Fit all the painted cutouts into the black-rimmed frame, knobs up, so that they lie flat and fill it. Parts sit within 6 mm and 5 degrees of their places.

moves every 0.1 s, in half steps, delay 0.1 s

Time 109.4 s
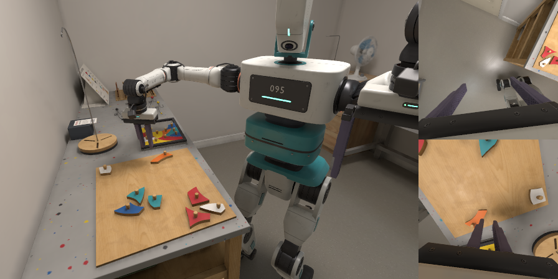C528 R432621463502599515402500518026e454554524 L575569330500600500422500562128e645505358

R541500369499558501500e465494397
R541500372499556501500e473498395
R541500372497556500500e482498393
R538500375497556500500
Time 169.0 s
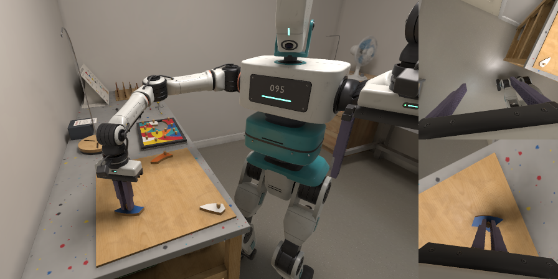C528 R431637390500600500402500518013e448557463 L575569330500600500422500562128e645505358

R497448503500502500500
R493434507500506500500
R476436521500518500500
R455452540501534499500
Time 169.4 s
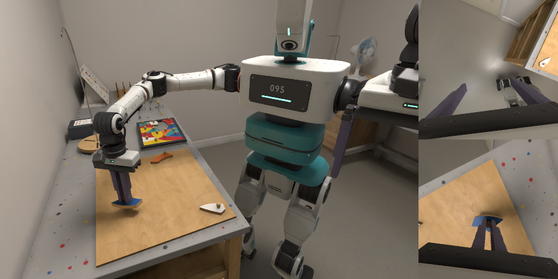C528 R431627391500600499402500520013e448552464 L575569330500600500422500562128e645505358

R433474563501552499500
R417490582500564500500
R414498596500570500500
R416498604501574501500
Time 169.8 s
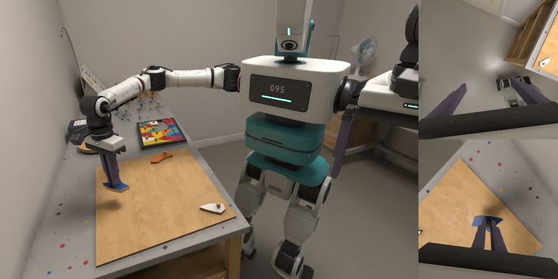C528 R417620404500600500415500553013e446550474 L575569330500600500422500562128e645505358

R423500609501576501500e496492565
R428500615501574501500
R437498618500574500500
R443500623500574500500
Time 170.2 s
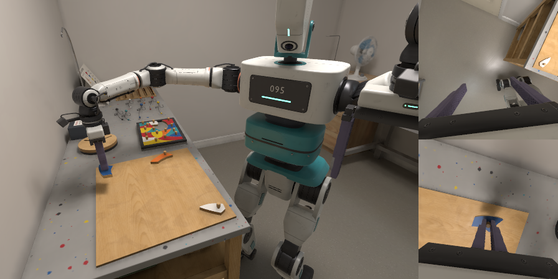C528 R400620427500600500457500590013e445549488 L575569330500600500422500562128e645506358

R452500626501574501500
R460500627501576501500
R469500630500576500500
R476500632500574500500
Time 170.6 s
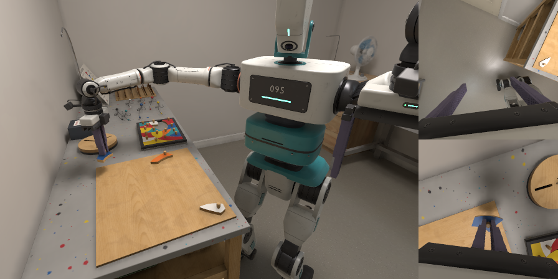C528 R389620455499600500513500599013e446550504 L575569330500600500422500562128e645506358

R485498634500574500500
R494498634503574500500
R504500633503576500500
R511500632500576500500
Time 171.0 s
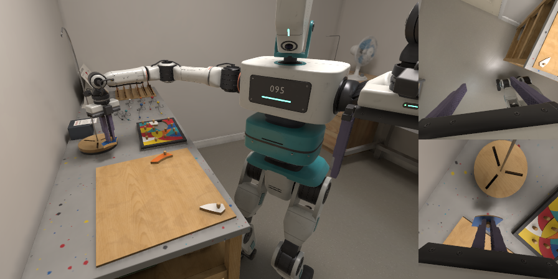C528 R385620484500600500564500576013e452552520 L575569330500600500422500562128e645506358

R519500633500574500500
R528500630500574500500
R538500627501574499500
R545500626501576499500e558516559
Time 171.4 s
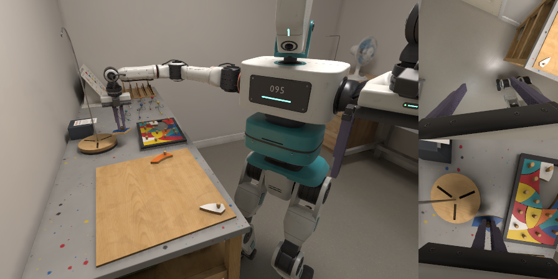C528 R389620513499600500596501529013e462555535 L575569330500600500422500562128e645506358

R554500623500576500500e565522560
R563502618500574500500e570518558
R570500614500574500500e571518552
R574498610501574499500e573514545
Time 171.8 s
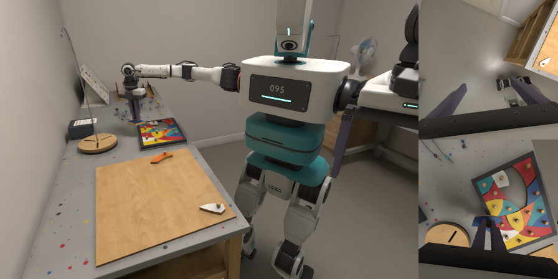C528 R401620540499600500596501473013e476558549 L575569330500600500422500562128e645505358

R578500599499572499500e573512540
R576504588499566499500e569512532
R566512567501552499500e558514523
R551522548501538499500
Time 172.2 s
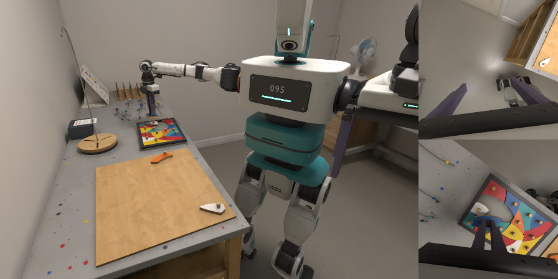C528 R417620562499600500569500427013e492562558 L575569330500600500422500562128e645505358

R532528530500524500500
R516528515499514499500
R505520506
R501512501
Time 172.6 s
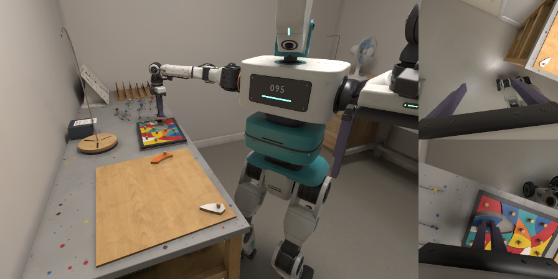C528 R425625569500600500552500415013e500564560 L575569330500600500422500562128e645505358

hold
hold
hold
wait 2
R500508500
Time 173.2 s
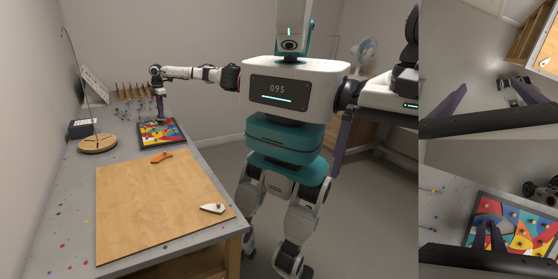C528 R425627569500600500552500414013e500564560 L575569330500600500422500562128e645505358

R499516501500498500500
R499520501
R500522500
R503522500
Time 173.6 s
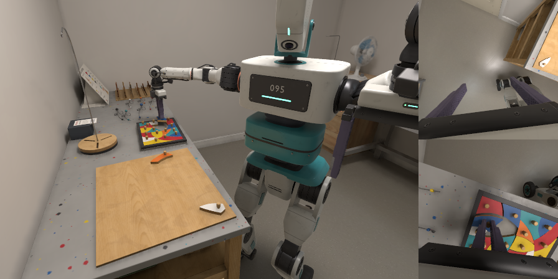C528 R425630569500600500552500415013e499565560 L575569330500600500422500562128e645505358

R501520501
R500518500
R499516501e500514497
R499510501501498501500e501512499
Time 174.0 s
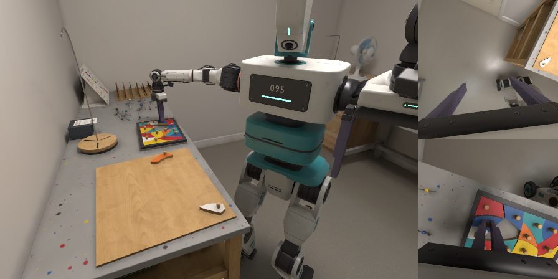C528 R425634569500600500552500415013e500566560 L575569330500600500422500562128e645505358

R500506503
R500502503500498500500
hold
hold
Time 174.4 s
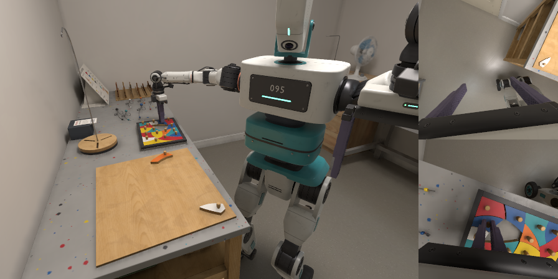C528 R425636570500600500553500415013e500568560 L575569330500600500422500562128e645505358

R500500500500500500513
hold
hold
hold
hold
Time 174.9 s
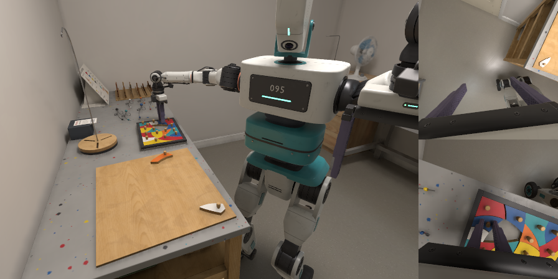C528 R425636570500600500554500416026e500568560 L575569330500600500422500562128e645505358

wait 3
R500486500
R499470499
R502452493500496500500
R505440482500490500500
